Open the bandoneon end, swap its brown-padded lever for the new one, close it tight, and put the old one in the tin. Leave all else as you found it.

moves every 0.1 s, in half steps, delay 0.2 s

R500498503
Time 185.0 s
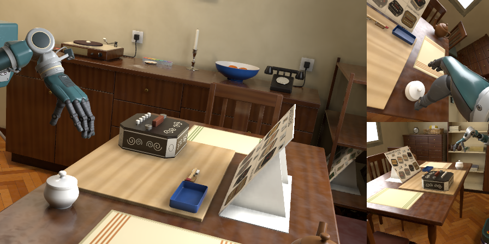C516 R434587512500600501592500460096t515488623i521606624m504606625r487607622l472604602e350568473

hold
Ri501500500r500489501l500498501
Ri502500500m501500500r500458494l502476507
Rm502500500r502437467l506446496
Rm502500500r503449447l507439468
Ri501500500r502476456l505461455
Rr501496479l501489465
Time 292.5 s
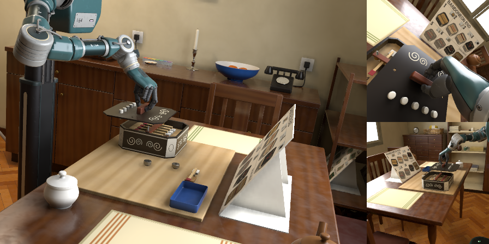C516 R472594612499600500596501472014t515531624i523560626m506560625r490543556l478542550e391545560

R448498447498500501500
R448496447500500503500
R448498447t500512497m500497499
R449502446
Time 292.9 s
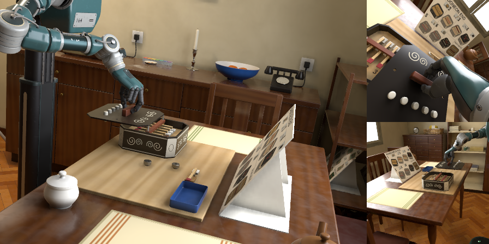C516 R461594600498600500596502471014t515531624i523560626m506560625r490543556l478542550e375537555

R448508447
R450518450
R456530454500500503500
R462546461
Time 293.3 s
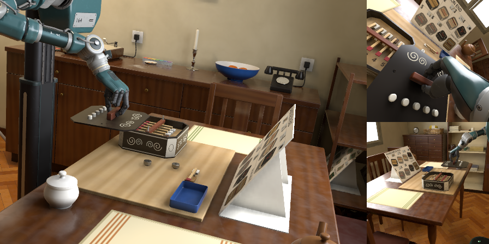C516 R450596588498600501596503471014t513531625i523559625m506561625r490543556l478542550e359526553

R469558469
R476566478
R483568486
R489568493t503512497m500496499
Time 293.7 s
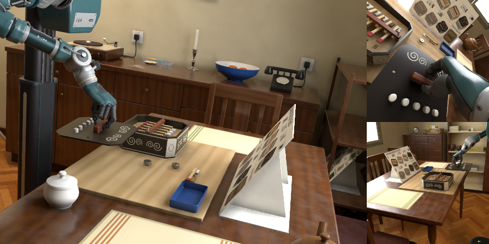C516 R442607579496600501596504471014t513531625i523559625m506561625r490543556l478542550e352522554

R492564496
R497550500
R498536501
R500526503e511512501
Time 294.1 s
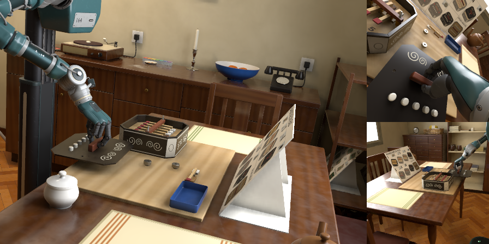C516 R440622577496600501596504471014t514531625i523559625m506561625r490543556l478542550e353528555

R498522501t501509497i499494498m500497498
R500516503t500503499i500498499m500499499
R498512504t500499500i500501500m500501500
R498504501t500499500i500502500m500502500
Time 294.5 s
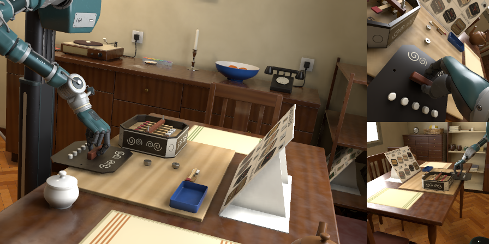C516 R440628577496600501596504471014t514531625i523559625m506561625r490543556l478542550e355531555

Rt500498500i500502500m500502500
Rt500498500i500503500m500503500
Rt500495500i500506500m500505500r500499501l500499501
Rt501494500i500508500m500507500r501497503l501497503
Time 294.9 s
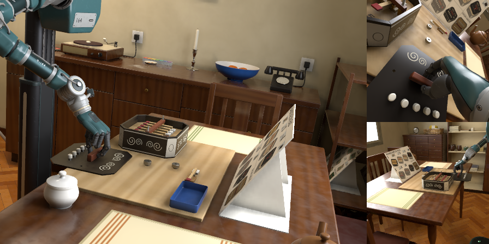C516 R440629577496600501596504471018t514529625i524561625m506563625r490543556l478542550e356532556

Rr500498506l500499504
Rt501498500i500504500l501498504
Rr500500503l501499505
R500494503r500500502l500500503
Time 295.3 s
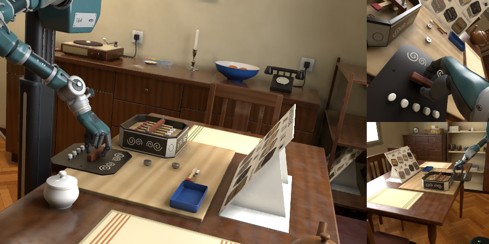C516 R440629577496600501596504471032t515523625i524569625m506570625r490540560l478540554e356532556

R500476503r500500502l500501503
R501450504r500500502l500500502
R504416507r500500502
R510394515t500503500i500497500m500497500r500500502l501499501
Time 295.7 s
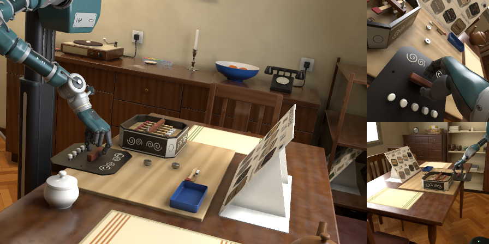C516 R440626577496600501596504471032t515523625i524570625m506570625r490540563l478540558e355531555

R523390530t500506499i500498500m500498500
R540402547500500500500t501510498i500496499m500496499r500501499l501500498
R558432566499500498500t500503499i500499500m500499500r500500501l501500500
R571464584t500498500l500500501e581554497
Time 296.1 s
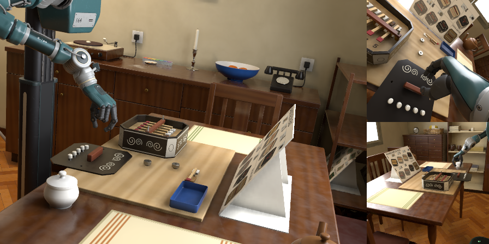C516 R444604582497600500596503471026t515527624i524568625m506568625r490540565l479539559e352523554

R577486592
R580496592500500497500
R579502593
R579502593
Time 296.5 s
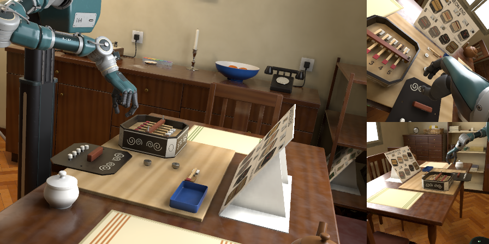C516 R459597599497600500596503471025t515527624i524568625m506567625r490540566l479539560e369533554

R579504593499498498500e612554546
R576514590e605544553
R564530579e582540554
R549542561500500497500e554536549
